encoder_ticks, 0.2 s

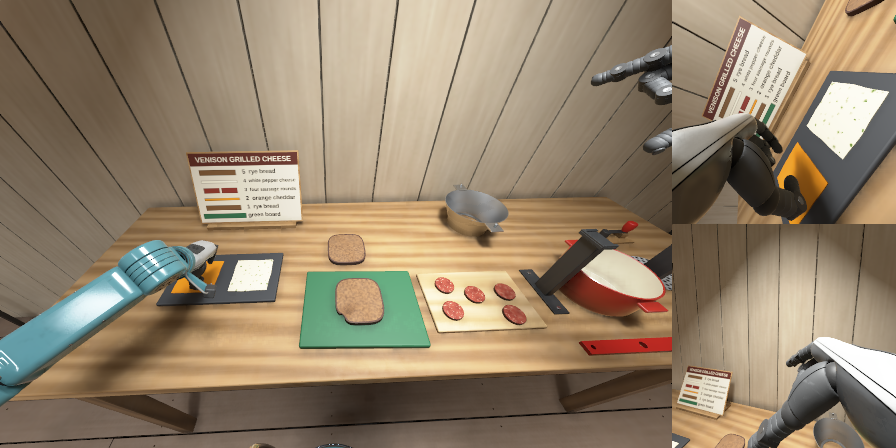R joints 63 65 -8 106 101 -70 38, 468 -288 485, 19 75 -64, 93 8 36, 72, tips 15 -12 123, 16 105 124, 6 44 74. L joints 9 56 -14 126 17 -80 35, 445 395 79, 7 32 -94, -99 -7 -9, 23, tips 17 -20 107, 17 -73 108, 6 -43 74. Torso joints 348. Base. Camera 138 11 553, 75 10 -66, 14 -99 0
2760,2791,1953,3255,3200,1250,2476,72,15,-12,123,16,105,124,6,44,74,2151,2684,1889,3477,2238,1142,2446,23,17,-20,107,17,-73,108,6,-43,74,348,0,0,2048

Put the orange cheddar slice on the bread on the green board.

2760,2791,1953,3255,3200,1250,2476,72,15,-12,123,16,106,124,6,44,74,2087,2718,1946,3433,2250,1184,2468,23,16,-20,107,17,-73,108,6,-43,74,348,0,0,2048
